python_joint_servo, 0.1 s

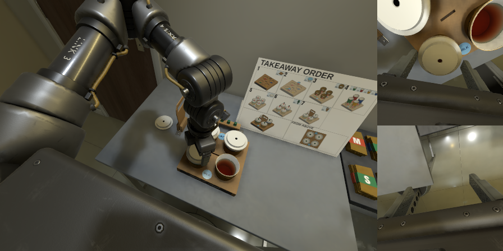R joints -2 131 -4 125 -60 30 132, 339 -506 1060, 0 0 -100, 0 -100 0, 110. L joints 108 11 -108 132 -67 4 -19, 364 94 910, 0 0 -100, -74 -67 0, 88. Torso joints 691. Base. Head 23 53. Camera 119 29 1379, 56 24 -80, 39 -92 0
right.servo_j([-0.026, 2.287, -0.073, 2.174, -1.041, 0.518, 2.300])
right.gripper.move(0.110)
left.servo_j([1.882, 0.187, -1.892, 2.302, -1.174, 0.062, -0.330])
left.gripper.move(0.088)
torso.move(0.691)
base.move(0.000, 0.000, 0.000)
head.move(0.399, 0.919)

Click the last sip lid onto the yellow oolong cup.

right.servo_j([-0.026, 2.287, -0.073, 2.175, -1.041, 0.517, 2.300])
left.servo_j([1.895, 0.194, -1.884, 2.312, -1.175, 0.075, -0.326])
